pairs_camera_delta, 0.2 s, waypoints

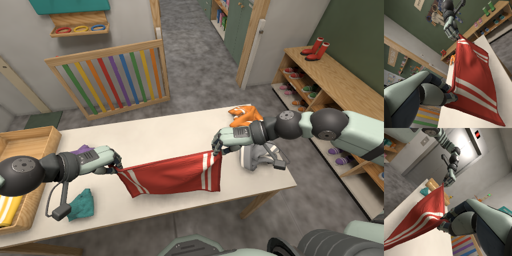R 76 71 511, -38 54 75, -92 -28 -27, 0, tips 15 31 106, 18 45 106, 3 41 107, -11 39 102. L -210 114 480, 13 49 86, -69 67 -28, 0, tips 14 -34 106, 17 -46 106, 4 -40 107, -11 -38 102. Base. Head -10 52. Camera 694, 0 -61 -79

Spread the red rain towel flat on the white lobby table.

R: position x=-1 y=+5 z=+18 rotation rx=+0.0 ry=+0.1 rz=+0.0 thumb thumb_x=+2 thumb_y=+33 thumb_z=-18 index index_x=-3 index_y=-21 index_z=-10 middle middle_x=+2 middle_y=-12 middle_z=-7 ring ring_x=+0 ring_y=+0 ring_z=+0 | L: position x=-1 y=+6 z=+17 rotation rx=-1.1 ry=-1.4 rz=-0.2 thumb thumb_x=+3 thumb_y=-33 thumb_z=-18 index index_x=-1 index_y=+20 index_z=-10 middle middle_x=+1 middle_y=+12 middle_z=-7 ring ring_x=+0 ring_y=-1 ring_z=+0 | head pan=+0.1 tilt=+0.0
